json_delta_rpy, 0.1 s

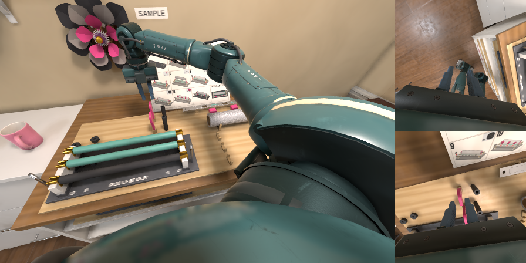R 589 -275 988, 0 0 -100, -52 -86 0, 22. L 331 331 1051, 0 0 -100, 34 -94 0, 32. Base. Head -45 45. Camera 87 -57 1296, 50 -50 -71, -71 -71 0

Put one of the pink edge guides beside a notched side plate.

{"right": {"position": {"x": 0.0, "y": 0.0, "z": -8.0}}}
